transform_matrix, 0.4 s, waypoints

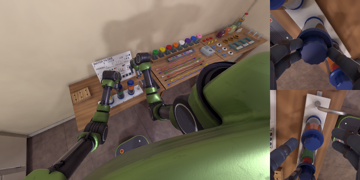R 593 -287 316, 1 0 -100, -95 -30 -1, 54, tips 0 -36 146, 12 35 146, -12 35 147. L 592 -120 253, 1 0 -100, 74 -67 1, 38, tips 0 28 145, 12 -27 146, -12 -28 146. Base. Camera 95 -32 1009, 45 -23 -87, -45 -89 0
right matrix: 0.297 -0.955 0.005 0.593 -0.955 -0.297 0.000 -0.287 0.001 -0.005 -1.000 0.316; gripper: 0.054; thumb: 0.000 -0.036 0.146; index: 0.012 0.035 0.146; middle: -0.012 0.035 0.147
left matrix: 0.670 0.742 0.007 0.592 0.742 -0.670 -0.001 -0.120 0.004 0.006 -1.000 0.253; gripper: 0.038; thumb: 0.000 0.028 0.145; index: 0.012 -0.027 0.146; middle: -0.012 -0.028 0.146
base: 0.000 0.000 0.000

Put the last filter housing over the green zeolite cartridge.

right matrix: 0.297 -0.955 0.005 0.593 -0.955 -0.297 0.000 -0.287 0.002 -0.005 -1.000 0.316
left matrix: 0.970 0.244 0.004 0.591 0.244 -0.970 -0.001 -0.120 0.004 0.002 -1.000 0.252; gripper: 0.020; thumb: 0.000 0.010 0.139; index: 0.012 -0.014 0.143; middle: -0.012 -0.014 0.143
